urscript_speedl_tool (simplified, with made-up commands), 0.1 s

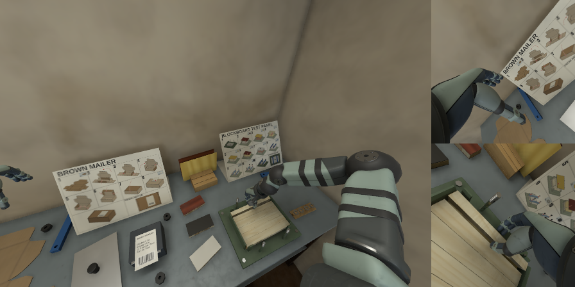R 175 658 378, 10 96 -25, -37 27 89, 26, tips 13 20 104, 20 59 105, 5 58 106, -8 34 55. L -573 359 248, 0 100 0, 38 0 -93, 81, tips 13 10 103, 18 -89 104, 3 -89 105, -11 -90 102. Base. Head -22 37. Camera 717, 0 60 80, 100 0 0

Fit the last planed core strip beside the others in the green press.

right: speedl(in_tool([0.006, 0.003, 0.006, 0.00, 0.00, 0.00]), a=5)
right: rq_move(174)
right: set_thumb([0.000, 0.000, 0.000])
right: set_index([0.000, 0.000, 0.000])
right: set_middle([0.000, 0.000, 0.000])
right: set_ring([0.000, 0.000, 0.000])
left: speedl(in_tool([0.000, 0.000, 0.000, 0.00, 0.00, 0.00]), a=5)
left: rq_move(0)
left: set_thumb([0.000, 0.000, 0.000])
left: set_index([0.000, 0.000, 0.000])
left: set_middle([0.000, 0.000, 0.000])
left: set_ring([0.000, 0.000, 0.000])
set_base([0.000, 0.000, 0.00])
set_head([0.00, 0.00])
